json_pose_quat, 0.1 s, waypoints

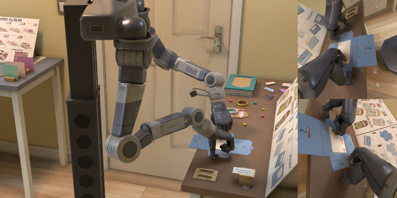R 412 -99 4, 20 -14 -97, 84 54 9, 24, tips 16 20 106, 16 74 108, 6 44 74, -10 40 66, -21 39 60. L 416 73 3, -2 12 -99, -22 97 12, 23, tips 16 -20 107, 17 -73 107, 6 -43 74, -10 -40 66, -21 -39 59. Base. Camera 100 -1560 857, 2 92 -38, 100 -2 -1
{"right": {"position": [0.412, -0.099, 0.004], "rotation": [0.122, 0.480, 0.868, -0.014], "gripper": 0.024, "thumb": [0.016, 0.020, 0.106], "index": [0.016, 0.074, 0.108], "middle": [0.006, 0.044, 0.074], "ring": [-0.010, 0.040, 0.066], "little": [-0.021, 0.039, 0.060]}, "left": {"position": [0.416, 0.073, 0.003], "rotation": [0.005, 0.110, -0.992, -0.059], "gripper": 0.023, "thumb": [0.016, -0.020, 0.107], "index": [0.017, -0.073, 0.107], "middle": [0.006, -0.043, 0.074], "ring": [-0.010, -0.040, 0.066], "little": [-0.021, -0.039, 0.059]}, "base": [0.000, 0.000, 0.000]}

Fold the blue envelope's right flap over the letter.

{"right": {"position": [0.412, -0.097, -0.002], "rotation": [0.114, 0.482, 0.868, -0.014], "thumb": [0.016, 0.019, 0.106], "middle": [0.007, 0.044, 0.075], "little": [-0.021, 0.039, 0.059]}, "left": {"position": [0.417, 0.075, -0.004], "rotation": [0.006, 0.110, -0.991, -0.070], "gripper": 0.029, "index": [0.015, -0.083, 0.112], "ring": [-0.010, -0.040, 0.067]}, "base": [0.001, 0.000, 0.000]}
